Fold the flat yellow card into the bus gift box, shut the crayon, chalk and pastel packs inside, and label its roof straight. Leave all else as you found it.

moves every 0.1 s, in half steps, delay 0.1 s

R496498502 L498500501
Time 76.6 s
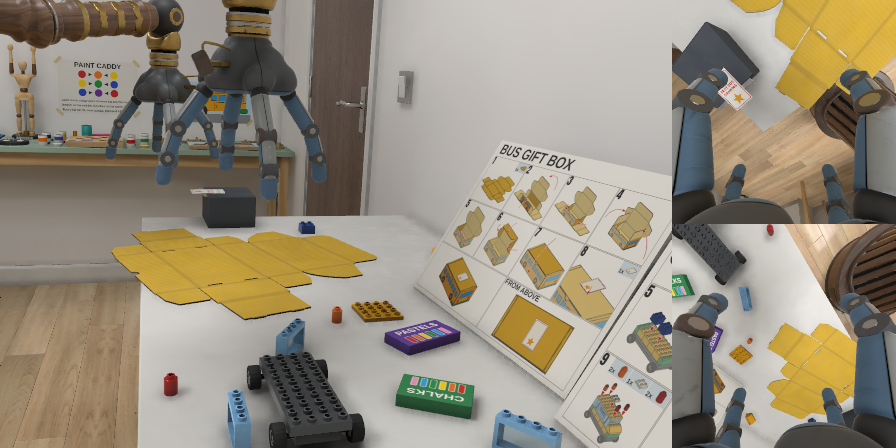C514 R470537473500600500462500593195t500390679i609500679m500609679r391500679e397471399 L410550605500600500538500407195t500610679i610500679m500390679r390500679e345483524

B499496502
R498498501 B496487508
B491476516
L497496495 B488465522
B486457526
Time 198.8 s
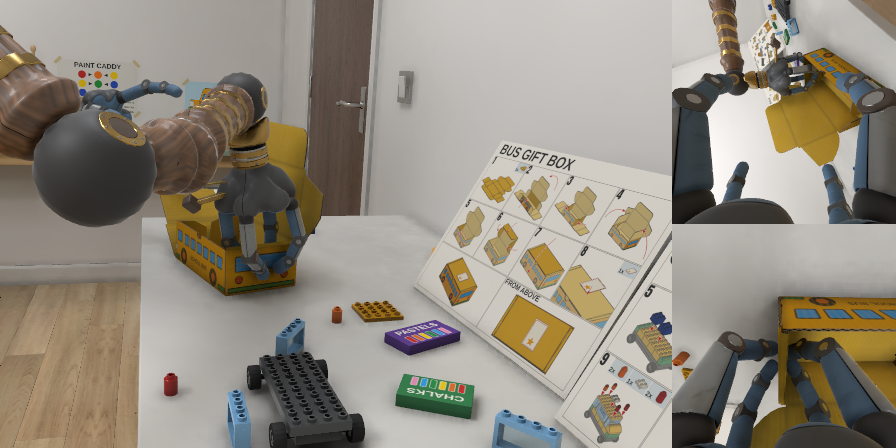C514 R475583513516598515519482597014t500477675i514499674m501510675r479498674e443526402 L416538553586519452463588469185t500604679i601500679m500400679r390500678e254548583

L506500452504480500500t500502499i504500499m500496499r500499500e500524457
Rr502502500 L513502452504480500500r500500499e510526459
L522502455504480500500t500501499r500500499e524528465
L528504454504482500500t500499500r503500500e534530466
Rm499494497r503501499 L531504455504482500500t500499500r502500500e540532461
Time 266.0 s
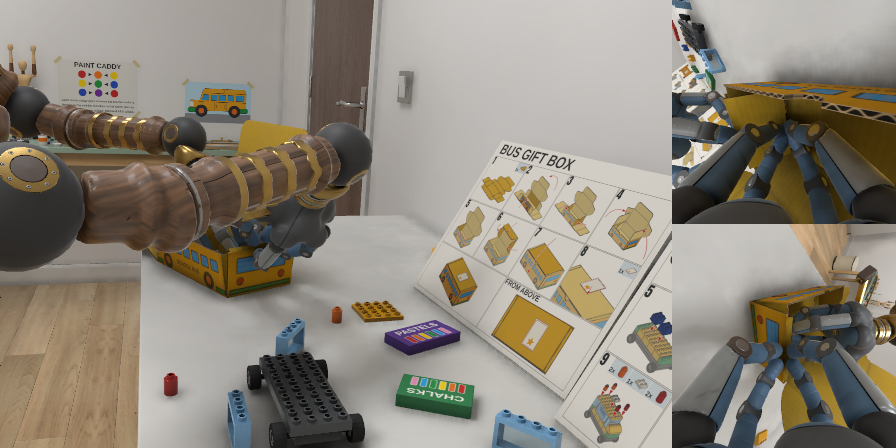C514 R474572508461564566524437574015t500483677i518502677m501517676r484500676e431532385 L465585520549569447419558501000t500512681i506499677m493493678r487505680e337532602

R498498501500500500500t500499500m499501500 L498498501i499502499m505503498
Lt500493496m504504498r507497496
Rt500501500i498498500m499499500r501500500
Lm503504498
Rm500499500 Lt500494497i498502499
Ri500498500m500501500r499500500 L498500496r506497497
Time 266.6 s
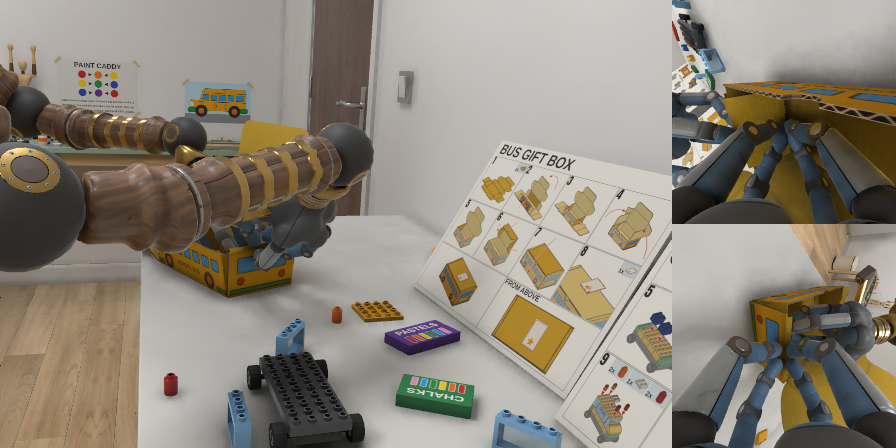C514 R475572508461563567524437574016t500482678i518502677m500517677r484500677e431532385 L466585520549569447418558501001t500513681i507500677m494492678r486505680e337532602

R495504503t500499500m500501501 L503504492i499502499r506498497
R493504504499500498500i501498500r498500501 L504506487t500494496
R493504504i501498501m500502501 L505508484i499501499m503503498
Rr498500501 L507510483t500494496
Rt500499501 L509510479500500500500t500494497m504502499
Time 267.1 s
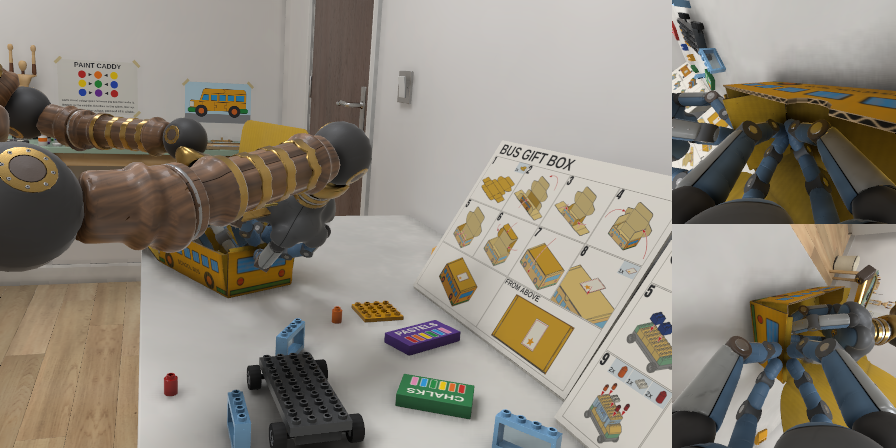C514 R474572508461564566524438574017t500482677i518502677m500518678r482500678e431532385 L466585519549569447419558501001t500513681i507500676m493493677r486506680e338532601

Rt500500501i500498500m500499500r501500500 L511512478
L511512478t500494497i501499501m505501500r506497497
L512512476r506497497
Rr501500500 L511512474t500494496m506500500r506497497
R487506514501498502500m500501500r500501500 L509512475t500495496i502498501
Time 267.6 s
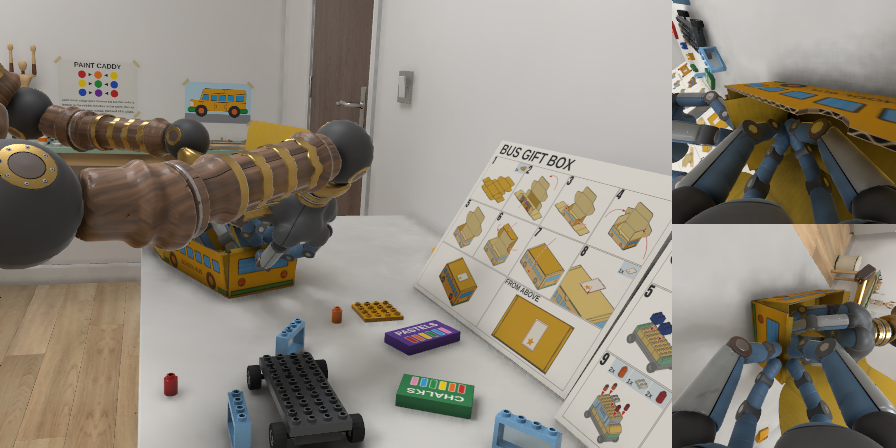C514 R475572507462565566524438575017t500482678i518502678m500518678r482499678e431532385 L468586517549569447419558500001t500514681i505502675m492494676r485507680e340532599

R485506515t500499500i501498500 Li503497502r506497497
Rt500499501i501498501 Lt500488494i495497498m507507497r514496492
Rm500501501 Lt500479489i483497491m508518489r526495484
Rt500500501i499499500m500499500r501501500 Lt500472483i475497483m508527481r534495476
Rm500499500 Lr533494476
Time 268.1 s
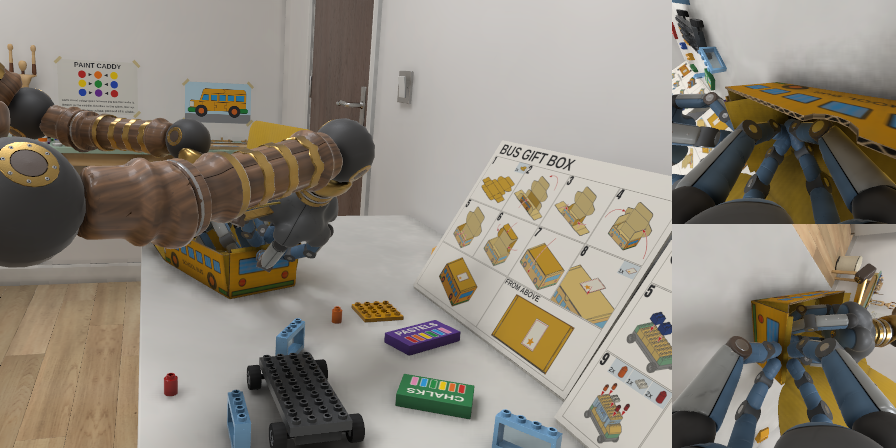C514 R476572507462565565523438575018t500481678i519502678m500520678r481499678e431531385 L469586516549569447419558500000t500513680i504501673m491495675r487508679e340532599

Ri500498500m500499500 Li476499484r533494477
Rm500501500 L506508486t500473484i476499484m508527482
Rr500501500 L501504493i475499484r533493477
L496500500497498499500m509527481
Rt500499501r500501501 L492494506t500473483i475500482m509528480
R484504513500500500500i501498501 L489490513500498500500i475500482e492494511
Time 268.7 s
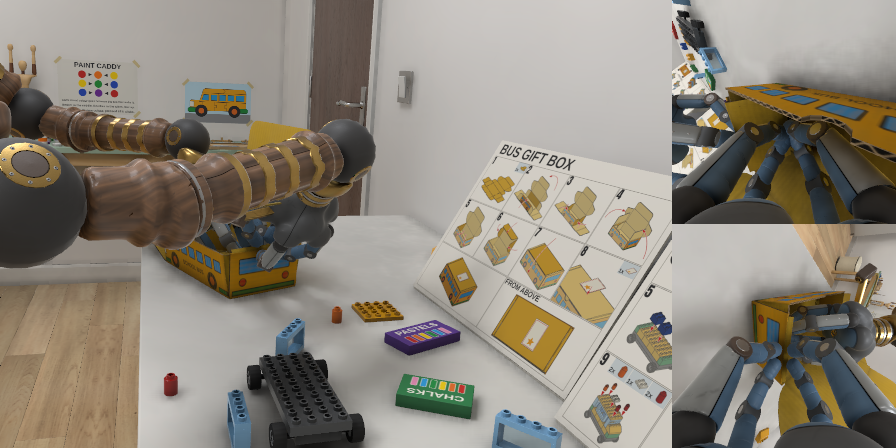C514 R476572507461565565523438575018t500482678i519502678m500520678r481499678e431531385 L468586517549569447419558500000t500512681i503500675m491495676r487507679e339533599

R489500510490500494500t500498501m500501501r499501501 L486486516i474500481m509529479r534493476e490492514
R492496506481500490500t500497501i503497501m500502501r497501501 L485482515499498498500t500472482e488496511
R494494505478500489500t500496500i504497500m500503500r496501500 L491486509
R496494505479500486500t500496500i505497500m500503500r495501500
R497494504480500488500t500497500i504498500
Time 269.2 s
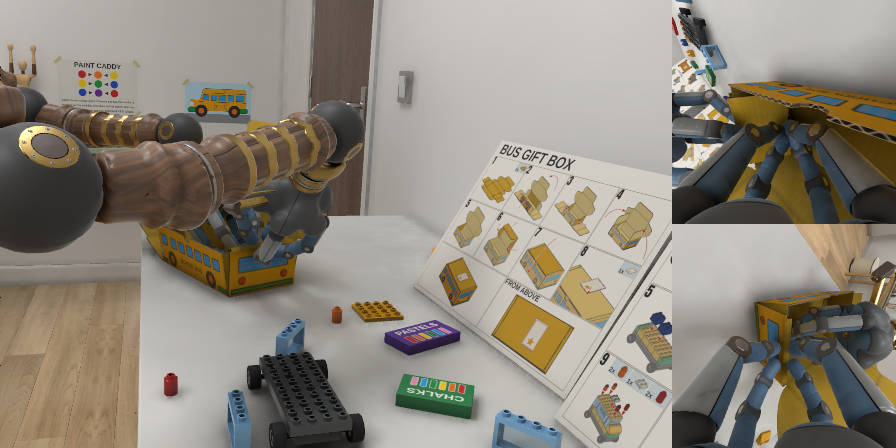C514 R474572509465574558520446582023t500479679i521502679m500521679r479499679e436527385 L465583521551569448419558498000t500511681i503499675m491494677r487507679e335532602

R499494503484500490500i502499501r497501501
R497500504490500494500 Lt500474483
R495506503r500500501
R496510502i499500500r501500500 Lt500477486i479502485m509526483r529494481
R496510502 Lt500484490i487502492m508517490r520495488
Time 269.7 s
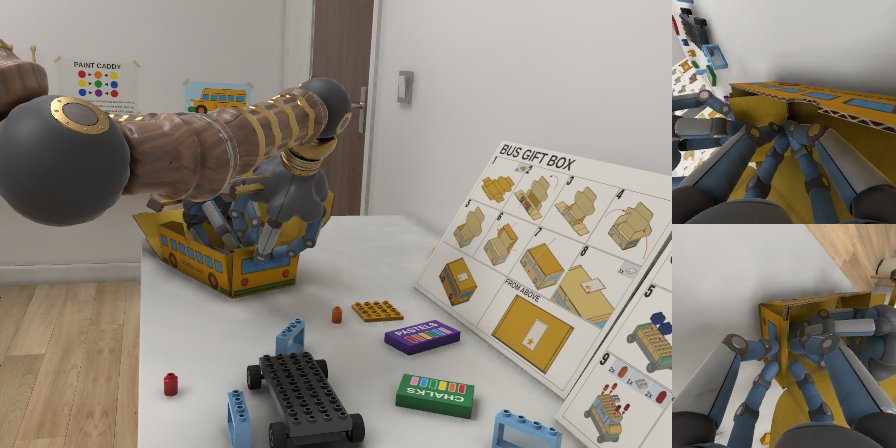C514 R474573509471583548516455588028t500476679i525500679m500523679r475500679e440522386 L465583521550569448419558498000t500511680i503499675m491494677r487506679e335532602

R496508502 Lt500490494i496502498m508508496r511495494
R496508502 Lt500493496i500502500m508505498r508495496
Rt500501499r501500499 Lt500486492i490502494m508514492r517495490
Rt500501500i499499499 Lt500485492m507516491r518495490
Li488502493m507516491
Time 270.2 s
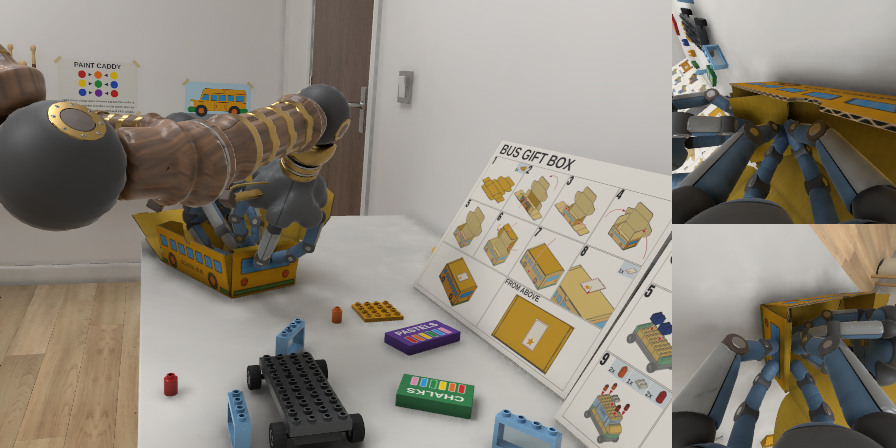C514 R474575509471583548516455588028t500476679i525501679m501524679r476500679e439523387 L465583520551569448419558498000t500512681i505499676m492492679r487506680e335532602

Rr502501500 Lt500483490i486502491m507518489r520495488
Rm498499500 Lt500481489i483501489m508522486r523494486
Ri498498499r501500500 Lt500479487i480501487m508525484r526494483
R496498502498500496500t500498500i500498500m498501500r498501500 Lt500475485i475502483m508529480r531494479
R496490505488500490500t500498499i500498499e522474507 Lt500474483i473502480m508532477r534494476
R492480506477500483500t500498499m498502499e541452514 Lt500474483m508532476
R490472507468500474500i501498499m499501499e552436527 Lm509531477r533495477
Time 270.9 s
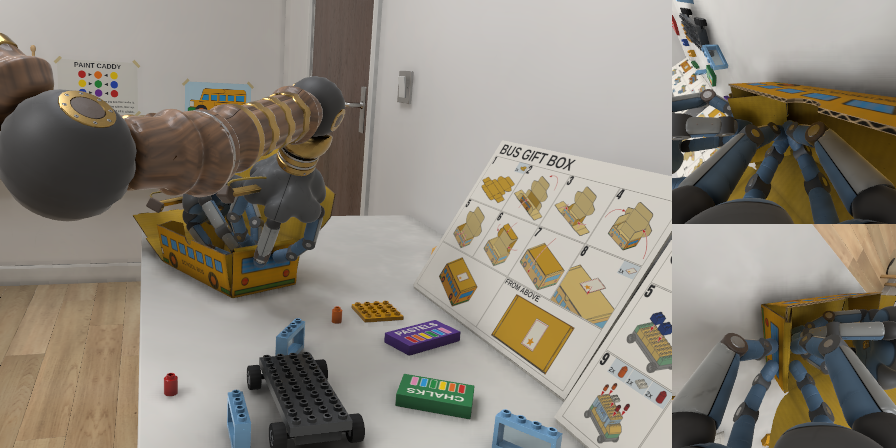C514 R474574509476587543514460590031t500474679i525500678m499525679r475500679e441521387 L465583520551569448419558498000t500510681i503498676m491492679r488506679e335532602

R490468507461500468500t500499500i497500500m501495500 Lt500480488i482502488m509524485r525494484
R491470509457500466500i497501501m501496501r501500500 Lt500486492i489502494m509516491r517494490
R491476509463502468500 Li489502493m509517490r518494490
R492486506475502477500i496501501m500494500 Lt500483490i485502490m509521487r522495487
R496492502485500488500i495500500m500494500 Lt500481488i481502487m508524484r525495484
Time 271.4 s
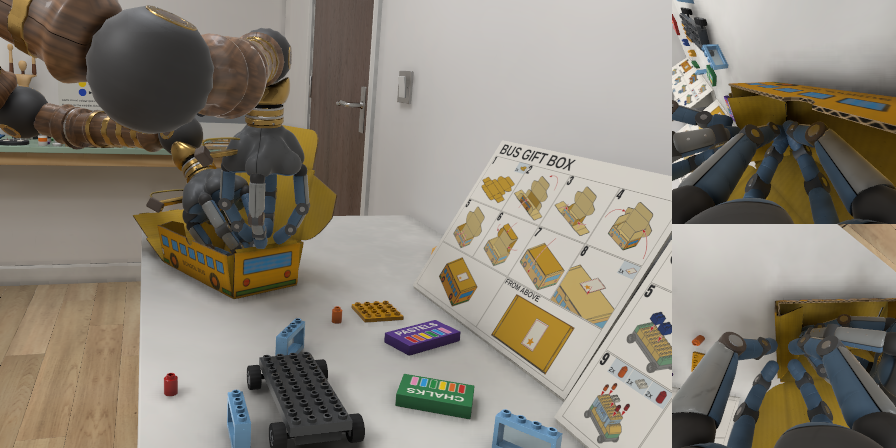C514 R474567510503599510508490599029t500473678i522500679m500522679r475500679e456503398 L465583521551569448419558498000t500511681i504498677m492492679r487505680e335532602

Ri494500500m500494500 Lt500478487i478502485m508527482r528495482
Ri494500499m500494499 Lt500476485i476502483m508530479r531495479
Ri494500500m500493500 Lt500474483i473502480m509533476r534495476
Ri494500500m500494500 Lt500478485i478503483m508528480r529495480
Ri495500500m500494500 Lt500484490i487503491m508519488r520494487
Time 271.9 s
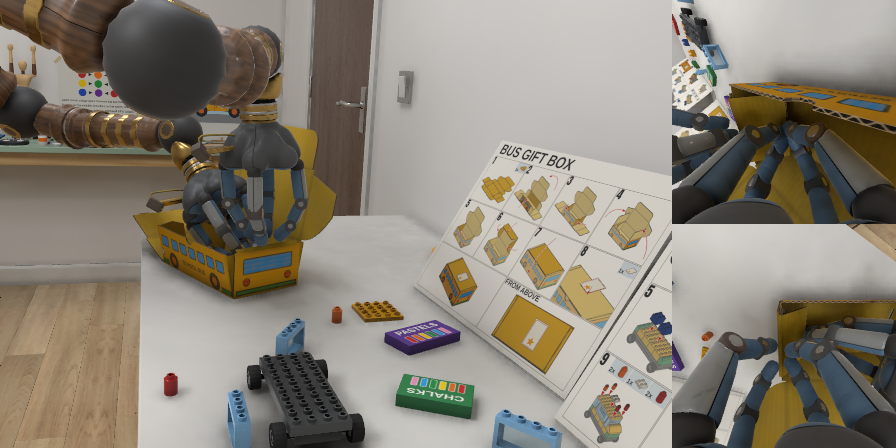C514 R474567510507600506507494600020t500473678i515500679m500513680r475500679e458500402 L465583520551569448419558498000t500510680i503497676m491492679r487505680e335532602

Ri494500499m500494499 Lt500491494i496504497m507510494r511494494
Ri493500499 Lt500495497i501504500m507505498r505494497
Rt500506498i489501494m501489494r510500496 Li501504500r505494497
Rt500500501i497501499m502497499r501500500 Lt500494496m506505497
Rt500504501i496502499m503497499r504500500
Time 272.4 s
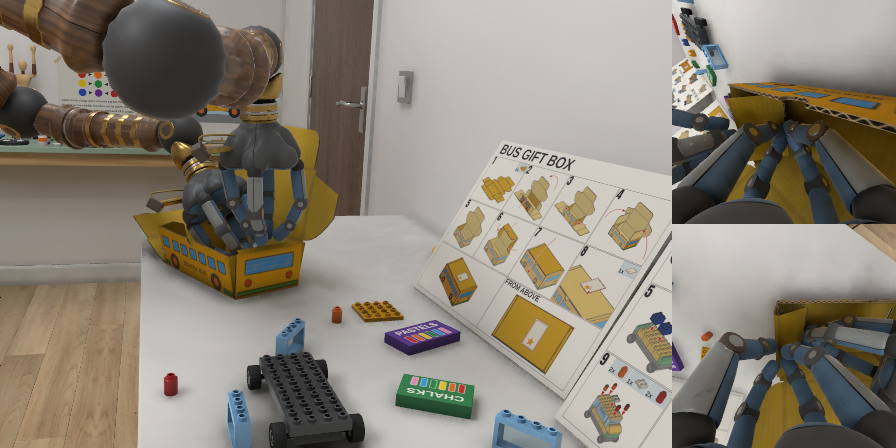C514 R474567510506600506507494600012t500476678i508497679m497507679r479500678e458500402 L465583520551569448419558498002t500511681i506498677m493490680r486504680e335532602

Rt500503501r502500501 Lm504506496
Rt500505500
Rt500506500r505500500 Lt500494497r505495497
Rt500505500r504500500 Li500503500
Rt500505500i497502498m502497498r505500500 Lm503506497
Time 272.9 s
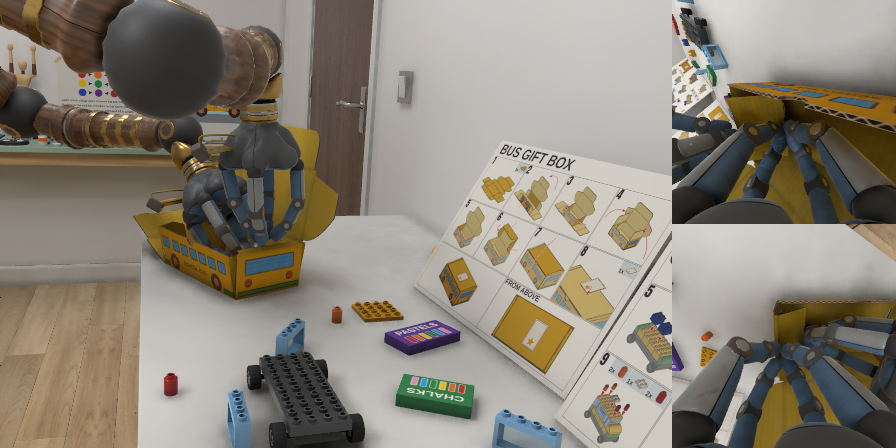C514 R474567510506600506507494600008t500482679i509498681m498509681r482500679e458500402 L465583520551569448419558498003t500512680i506498677m493489680r486504680e335532602

Rt500506500i497501498r506500500 Lt500495497r505496497
Rt500506499r506500499 Li500502500
R498500501499500498500t500506499m501497498r507500499
R504500498495500496500t500507499r508500499
R504502495495500494500r508500499 Li501502500
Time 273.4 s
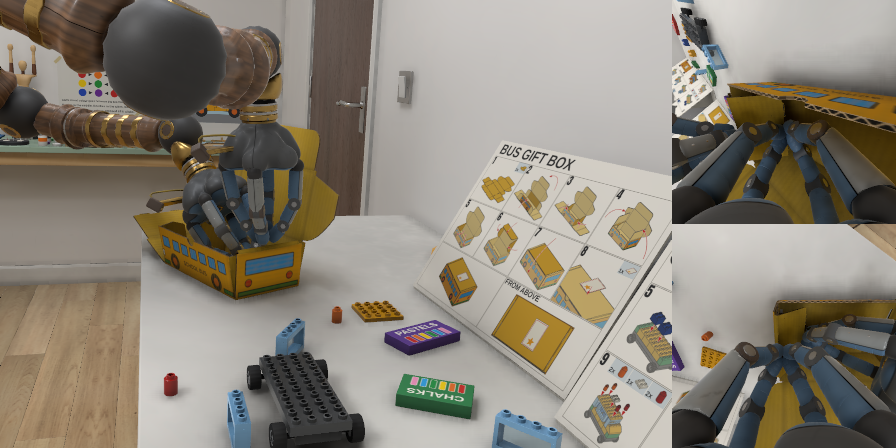C514 R474567510507600505507495600004t500487680i510500681m498510681r486500680e458500403 L465583520551569448419558498003t500512680i506498676m493489680r486504679e335532602

R503506496495500496500t500504499r505501498
R499510498496500497500t500506496i491498495m500491495r509501494 Lm502505497
R497510499 Lt500496497
R496512502t500508496i489498494m501488494r512500494
R496516502t500516491i477498485m501476485r523501486 Li501501500
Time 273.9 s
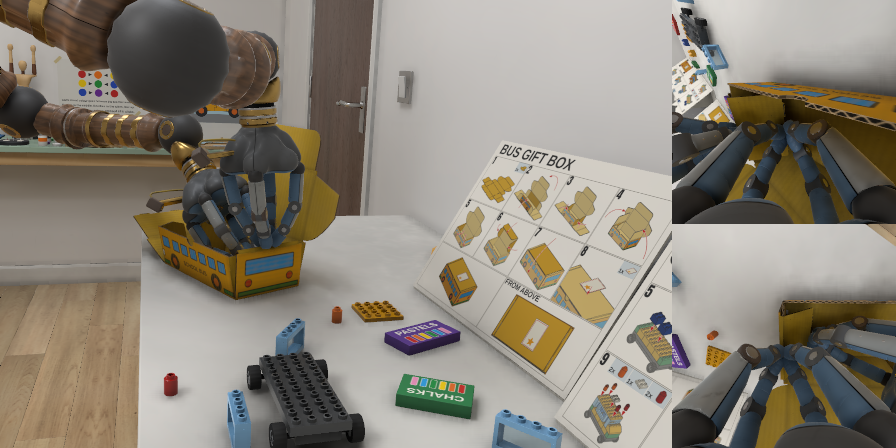C514 R475569509510599502507498600002t500489680i510501681m498511681r488499680e459499404 L465583520551569448419558498003t500512680i506498676m493489679r486504679e335532602

R496520502t500512494i480499492m501480492r517501491
R496526505t500508496i485499496m501485495r511501494e499506507 Lt500502499i509501503m503499500r498496500
R496530505500500500500 Lt500498499i505501503m502502500r502497500
R496532502 Lt500498500i504502502m502502500r502497500
R498534501i485498493 Lt500498500i501501501r502498500
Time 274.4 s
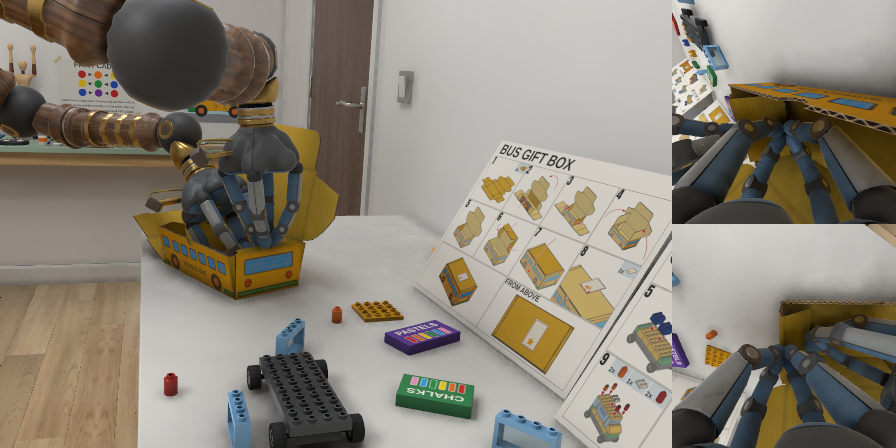C514 R474569510511599501506498600002t500489680i509502683m499511683r489499680e459499405 L465583520551569448419558498004t500512679i512498678m496488680r485502680e335532602

L500500500t500498500i499501500r503498499
Lt500497499i499501500r504498499
hold
Li498501500
Li498502500r504499499
Lr505499499
R498528501504500503500 Li497502499m499500498
R498518501507500505500 Lt500499499i498502499m499501498r503499498
R499506498512500510500t500506496i487498493m501485493r510501494 Lt500497497i497502496m499505496r505499495
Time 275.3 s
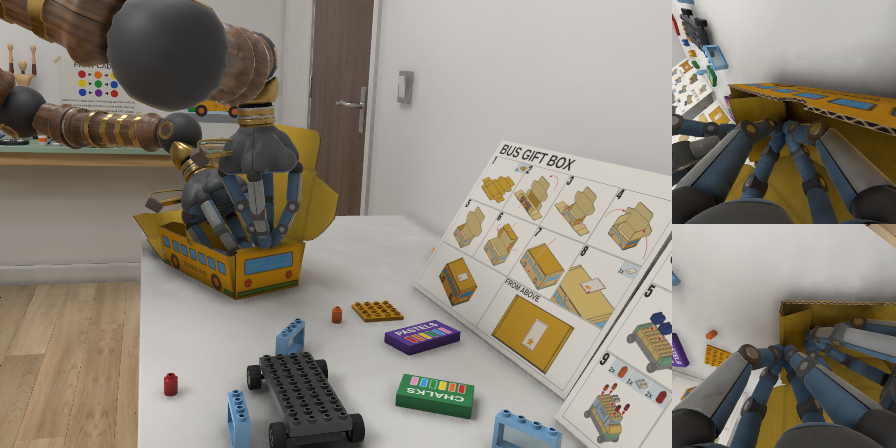C514 R474569510510599502506498600003t500489680i509502683m499511684r489499680e459499405 L465583520551569448419558498003t500511680i512499679m497488680r487501681e335532602

R499498498513500511500t500498498i502498499m502496496r500501497 Li497501497m499506497
R499494498518500513500t500494497i513499497m502511498r488501499 Lt500497498
R499494498524498517500t500484500i515500495m502512495r480501501
R501496497530496518500i519500499m501518498r484501500 Lm499504498
R502504499530496518500t500487501i514500499m500514499
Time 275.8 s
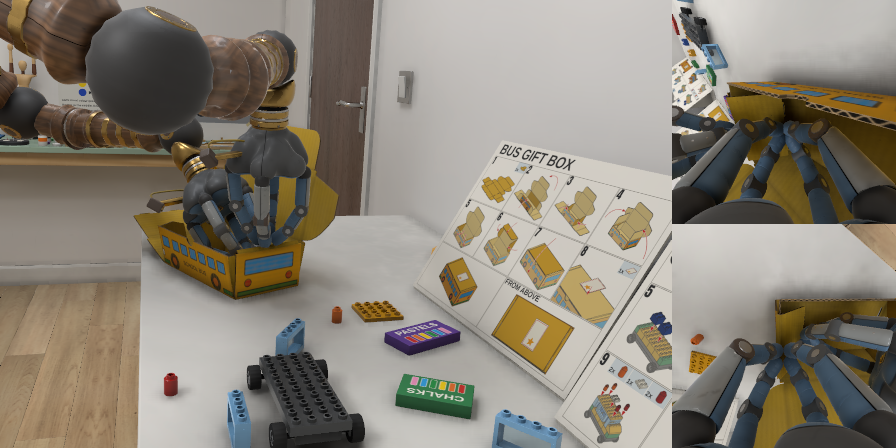C514 R475568510498599516506484599014t500482678i516500680m500516680r480500679e455504397 L465583521551569448419558498002t500511679i511499678m497489679r486501679e335532602

R502512499525498514500t500495500
R500520500518498509500e476530481
R498528501509498504500
R495532503r497500502
R489536506501500502500r494497504
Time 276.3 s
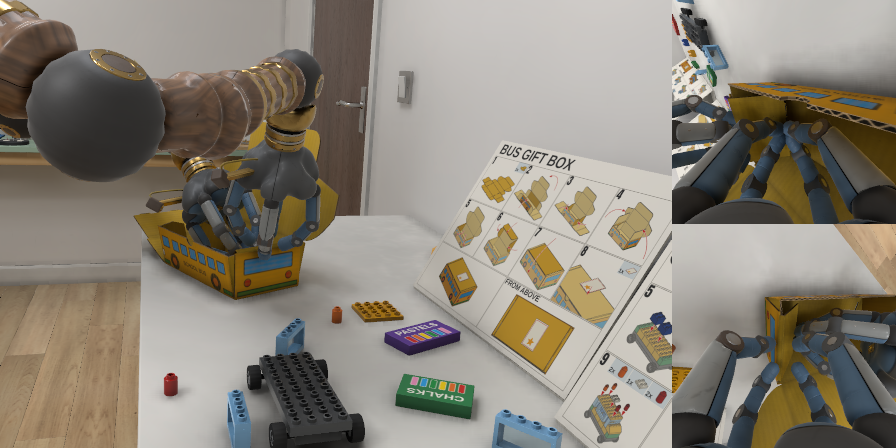C514 R476571510487593535506465594040t500470679i530500679m500530679r475503675e447513388 L465583520551569448419558498002t500511679i511499678m497489679r486501679e335532602

R491536505r489495507 Lm500503498
R487536505r485494510 L496498505
Rr482490512 L485494515
Rr479488514 L475486529m500503498r504499497
Ri499497500r476486515 L463474542
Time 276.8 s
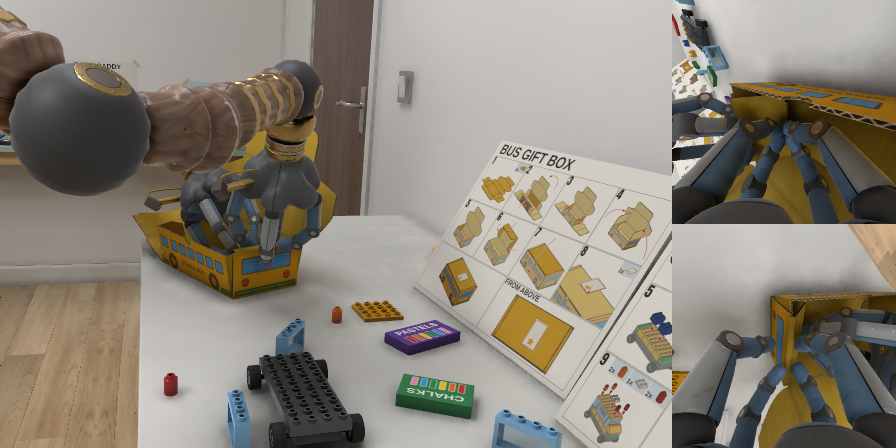C514 R477573509488592538507463593040t500470679i531502679m500530679r482509670e445516387 L464582521551569448419558498002t500511679i511499678m497489678r486501679e334532603

R484530508491498500500t500498500i501497500m500502500r471485516 L452458546
R483534511485498492500r467483516 L443438546500496500500r504499498e446482539
R481540515477500487500t500498500i501496500m500503500r463482516 L436428547500494500500e441476542
R481546515473502483500i501496500r460482516 L432434547499496503500
R482550514472502481500r459484516 L432448551499496503500t500504501i503502501m500497501r498499501
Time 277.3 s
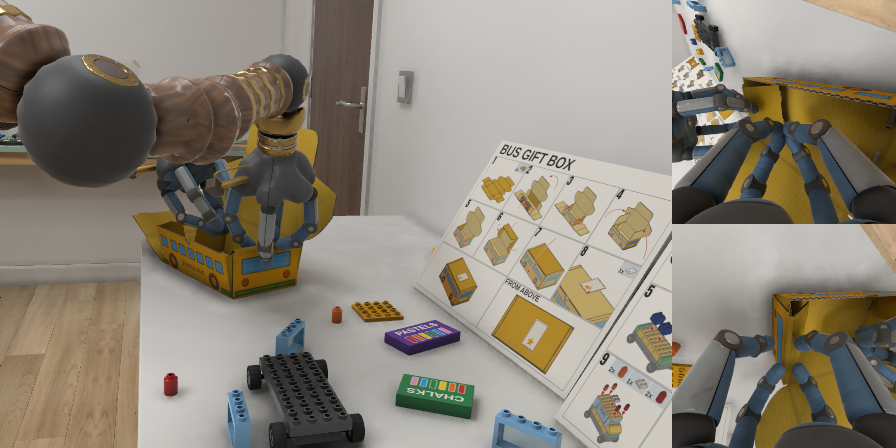C514 R476573510497595532506468595044t500468679i532501679m500532679r481506671e447513388 L450569533553569450419559496002t500511679i511499678m497489678r486501678e318529612

R484556513474502484500i500496499r457483515 L432464556t500542511i546502511m500453512r455499511
R488558511478502489500r456482515 L433476558t500590503i602502499m500399501r400499500e421482526
Rr456482515 L433482558t500611483i614500485m501381482r389500486e419478522
Rr457483515 L440488554498502501500t500579475i581500478r413500472e423484513
R497556499491498509500r457484515 L462490540494502497500t500543476i542500479m501459478r457500476e438496503
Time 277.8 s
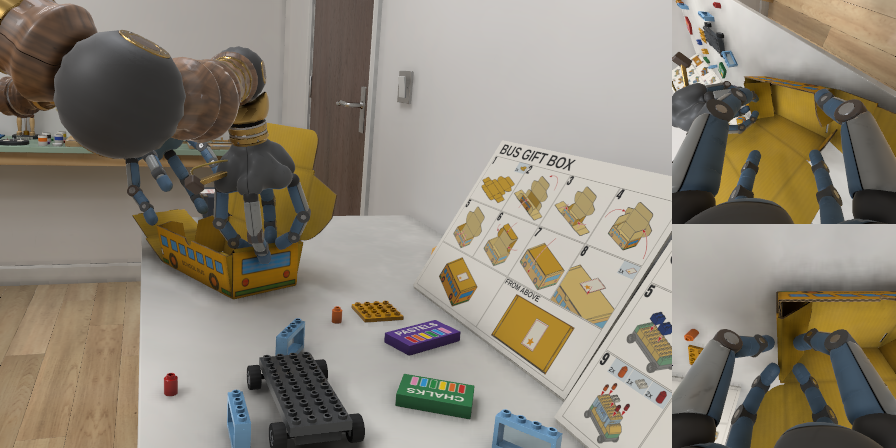C514 R475573512517597519505480598046t500468679i533499678m500533679r476501671e452509395 L430559549554569451419559494171t500594684i595500684m497403686r403500685e296525619

Rr457484515 L481494528490502494500t500517487i518500487m501485488
Ri501499501 L487494527488502495500t500508493i509500493m501495495
Ri501500501 L489494526488502495500m501497497
Rt500503499i501501501m500499500r463494512 L488494524488502495500t500502498i501500499
Rt500507497i496502499m500494498r487504508 L486494525490502494500t500500499r501500500
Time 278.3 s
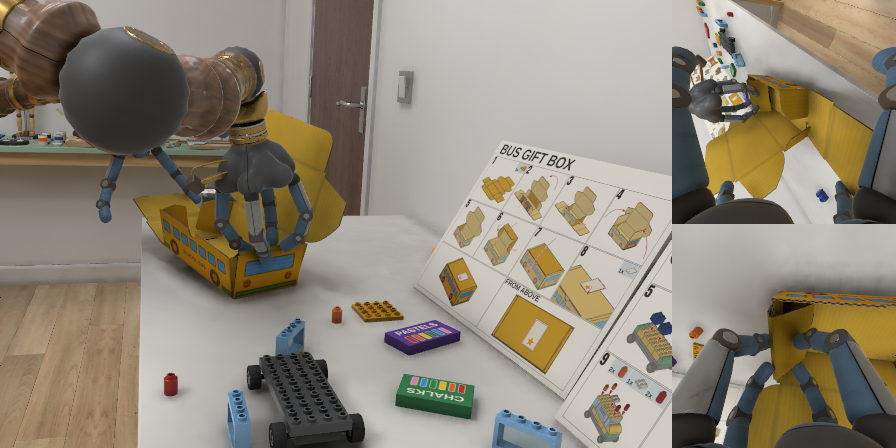C514 R476573511518597516504483598049t500464680i533498678m500533679r470493672e453508396 L423556557557561445423563490195t500637659i638500662m498361662r361500662e282526617

Rt500512496i492501497m500490496r497507505 L484494526489500492500t500499500m501500500
Rt500513495i490500496m500488495r501507505 L489494522487500493500m501501499
Rt500511495i488498494m500490495r502504506 L495496516490502494500
Rt500494502i501496501m500508503r494499511 L504496512492502493500
Rt500491503i501495501m500511504r495499512 L512496501493500495500
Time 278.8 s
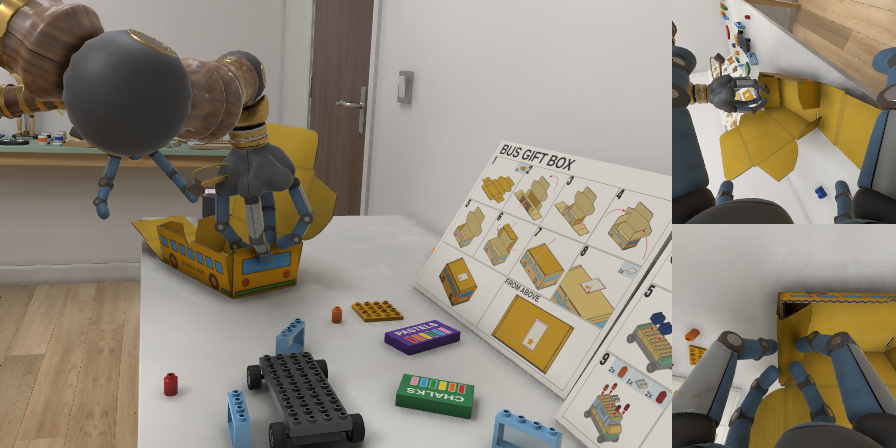C514 R475575512517597516505483598028t500475676i532504678m500523675r475501665e453509397 L419554564560551438427566484195t500637659i639500662m499362662r362500662e274530612

Rt500491504i502494502m499513505r493498515 L520498494493500495500
Rt500497501m500505502r491497516 L525500492493500495500e519512493
R488544499495498507500r488496517 L526500489493500495500e521512493
Rt500501499i499492500m500498499r485495517 L526502484495500494500
Ri498491500r483494517 L528504481495500494500
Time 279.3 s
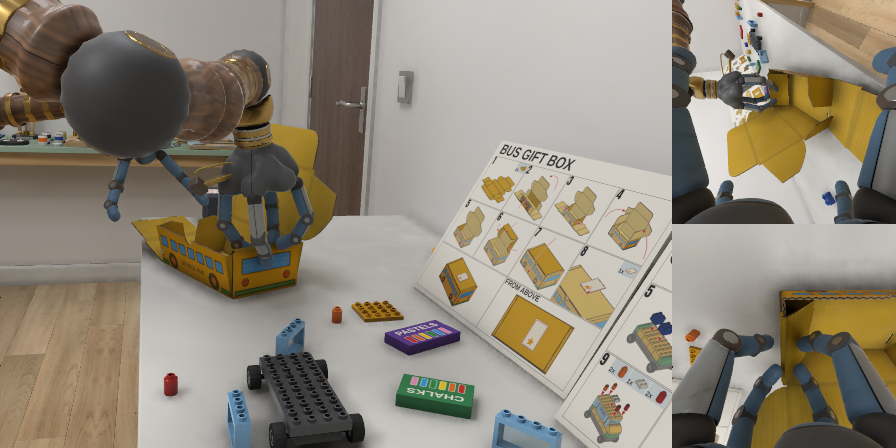C514 R476574511516597517506482598048t500467679i535505679m500534680r480503666e452509396 L424553562562543434430569479195t500637659i639500662m500363662r362500662e278534609

Ri498490500r481493517 L530508475495500496500
Ri497489499r480492517 L529512469495500496500
Ri497489499r478492517 L528512467495500496500
Ri496488498r477491517 L525510471496500497500
Rr475491517 L515506485
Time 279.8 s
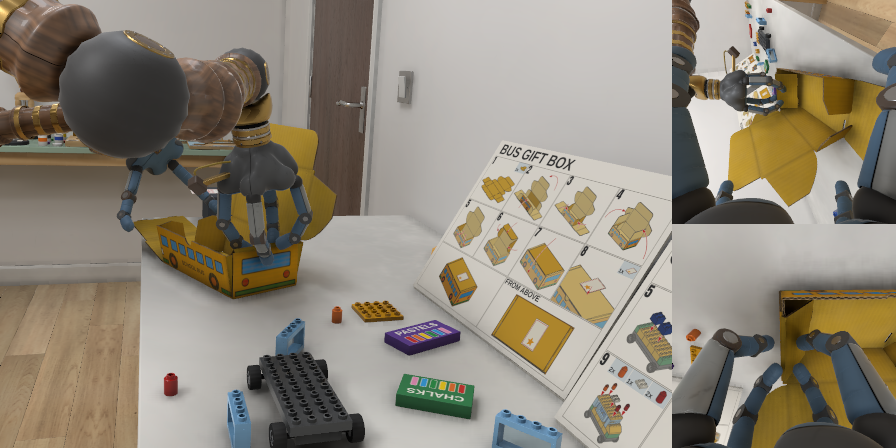C514 R476574511516597518506481598046t500467678i535503680m500533679r480503669e452509396 L432555555563537432434571476195t500637659i639500662m500363662r362500662e284540605

Ri496489498r474490517 L506504495
Ri495489498r473490517
Rr472490517
Rr471489517
Ri495491498r470489517
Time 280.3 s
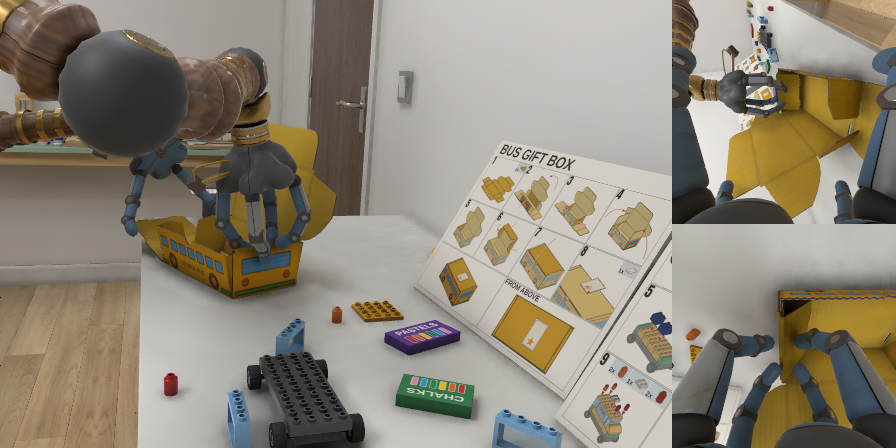C514 R476573512517597518506481598046t500467678i534499679m500533679r479501670e452509396 L434556553564536432434571476195t500637659i639500662m500363662r362500662e286541604

Rr469489517
hold
Ri495492498r468489516 L504502498
Ri495493498r467489516 L504502500
Rr467488516 L504502500e502496504
Rr466488516 Le500496504
Ri496494498r466488516
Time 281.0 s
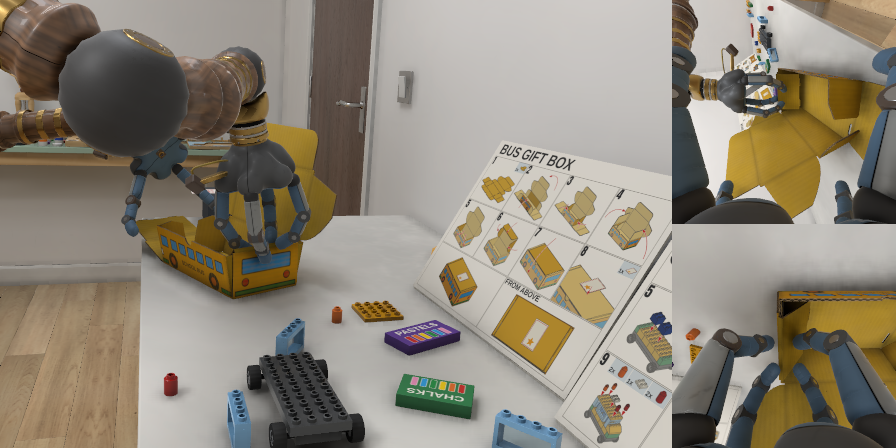C514 R475573512517597518505481598046t500467678i533498679m500533679r477501670e452509396 L434556553564536432434571476195t500637659i639500662m500363662r362500662e287541604

R496554497r465488516 L504502498
R495540498i496495498 L511508490499500498500
R495524498494500510500r464487516e506496511 L521518480
R496512497497500511500i498498499 L526524475497502499500
R498504496t500501500i500499500 L525520474
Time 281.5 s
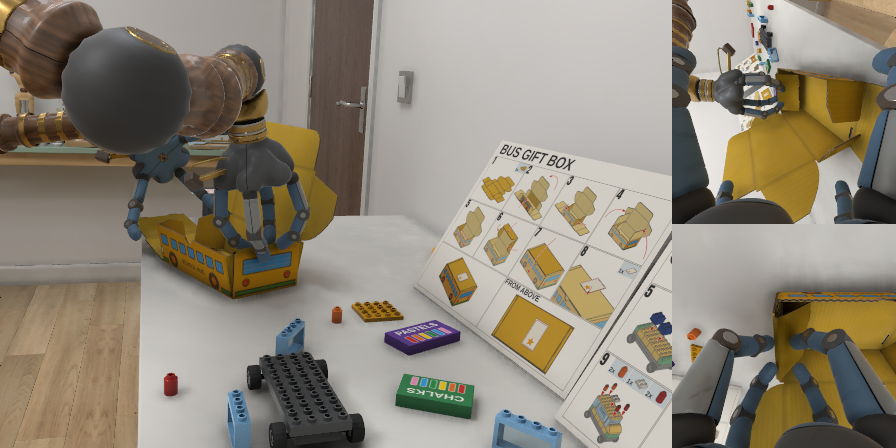C514 R475572512516597517506482598047t500467679i529495677m500533679r472497675e453508396 L437558551564535431435572476195t500637659i639500662m500363662r362500662e288542603

R496502497501498511500i501499501r469493510 L521514475
R499492498506498511500t500503499i502500501r506507498 L515506476
R497494495511498512500i502501501r521511494 L512502476e519500497
R499504494514496513500i502502501r522510493 L513504477t500498502i498500501m500502501r502500501e521498498
R502514495516496514500i502503501r513505495 L510504486t500492507i491500504m500509504r509500504e515500499
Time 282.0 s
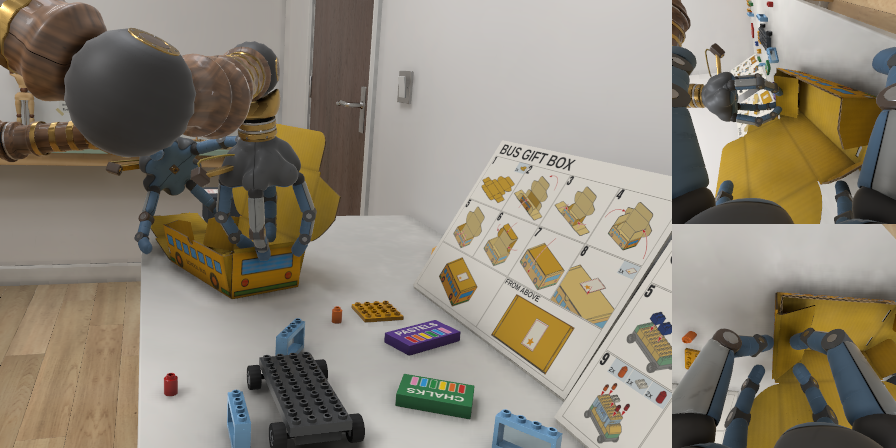C514 R475572511507598521505479598046t500467679i530495678m500533679r454495684e452509394 L443562545563534430434571475195t500637659i639500662m500363662r362500662e294544601

R501520497516496514500i503503501 Lt500488511i487500508m500513508r501500500
R499520498514496510500t500500501r503501499 L496502502t500489509i488500507m500513508r499500499
R497518499512498505500i502501500r503501499 L493504504501500497500t500490508i490500507m500511508
R496514500t500499500i501499500 L489506506503500496500t500490507i490500507m500513509
L488506506503500496500t500491506i487500508m501512507
